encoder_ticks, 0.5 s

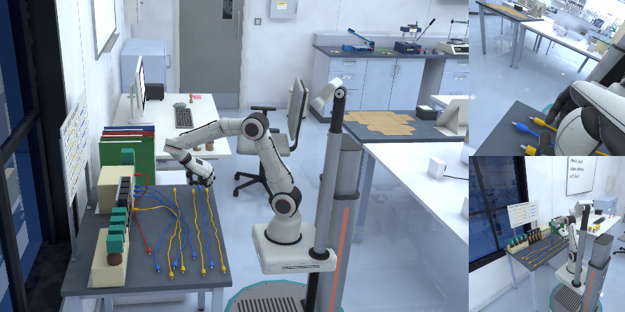R joints 27 21 98 -63 111 127, 411 -331 46, 1 -24 -97, -100 -1 0, 5, tips 25 47 155, 25 85 157, 9 62 106, -14 57 94, -30 55 84. Torso joints 347. Base. Camera 560 1735 1109, -14 -91 -40, -99 13 4
2357,2282,3158,1335,3313,3498,5,25,47,155,25,85,157,9,62,106,-14,57,94,-30,55,84,347,0,0,2048

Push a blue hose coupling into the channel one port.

2382,2318,3135,1338,3284,3498,5,25,48,155,25,86,157,9,62,106,-14,57,94,-30,55,84,347,0,0,2048
